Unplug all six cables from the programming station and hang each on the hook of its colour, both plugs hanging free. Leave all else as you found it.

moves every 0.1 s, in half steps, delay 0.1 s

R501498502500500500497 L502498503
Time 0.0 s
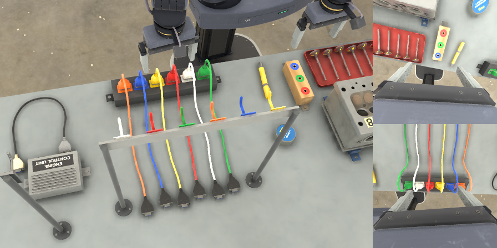C562 R498697394500600500406500467110e502617469 L595699418500600500406500466110e626620487

R505498504498504501500 L513498506
R511500505495510503492 L530498509
R517500508489518505500 L550500515
R524500511486526507489 L566500517
R528502513484532508500 L574498518
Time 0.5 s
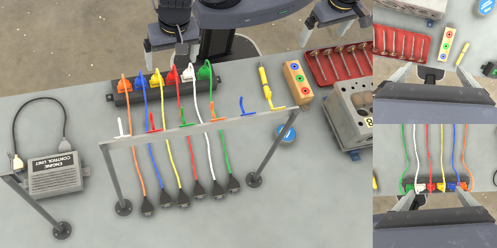C562 R500697395497600495403496476096e502616472 L603699420500600500406500466110e629619490

R528502513484534508494 L575498520
R528502513484534508500 L575498520
R528502513482534509494 L574500518
R528502513482536509500 L566500517
R529502512484536508494 L550498515
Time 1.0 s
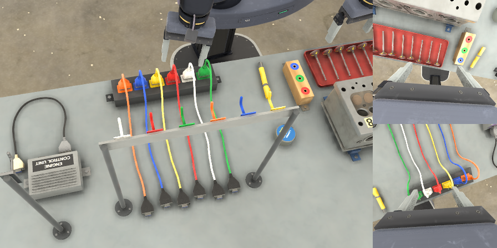C562 R506698397487598484401488504084e501615479 L620699423500600500406500466110e638617496

R528502513484536508500 L530498509
R528502513482536509494
R526502514482534509500
R526502514482534509494
R526502514484534508500 L501498502
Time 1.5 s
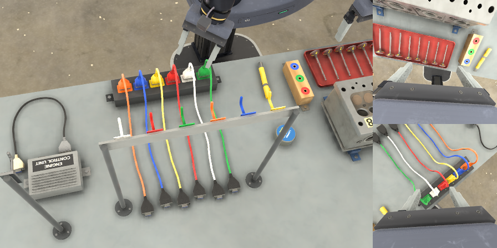C562 R514699400471592475410483540066e501614481 L627699425500600500406500466110e640617499

R526502514484534508494
R527502516484536508500
R527502516484536508494
R527502516482536509500
R527502516482534509494
